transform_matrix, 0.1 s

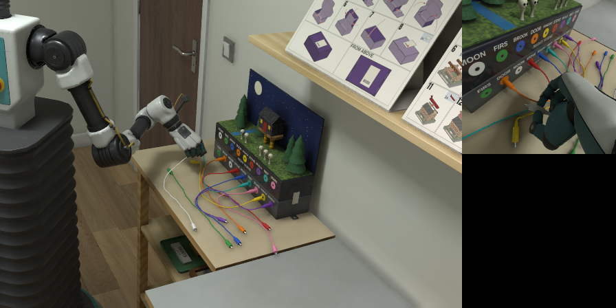R 374 -495 63, 36 -18 -92, -49 -87 -1, 0, tips 18 35 106, 19 56 108, 7 45 63, -11 42 56, -22 42 51. Base. Camera -1419 -956 1067, 87 16 -47, 23 -97 8
matrix: 0.796 -0.490 0.355 0.374 -0.454 -0.872 -0.185 -0.495 0.400 -0.014 -0.916 0.063; gripper: 0.000; thumb: 0.018 0.035 0.106; index: 0.019 0.056 0.108; middle: 0.007 0.045 0.063; ring: -0.011 0.042 0.056; little: -0.022 0.042 0.051
base: 0.000 0.000 0.000

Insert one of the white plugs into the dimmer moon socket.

matrix: 0.642 -0.717 0.271 0.362 -0.660 -0.697 -0.281 -0.552 0.390 0.001 -0.921 0.056; thumb: 0.019 0.046 0.100; index: 0.021 0.046 0.102; ring: -0.011 0.043 0.056; little: -0.021 0.042 0.051
